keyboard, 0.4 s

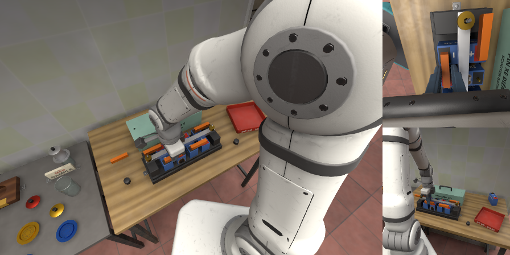R -66 566 307, 0 100 1, -52 0 86, 17. Base. Head 8 53. Camera 1410, 0 79 61, 100 0 0

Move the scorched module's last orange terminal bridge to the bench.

> r5 x17
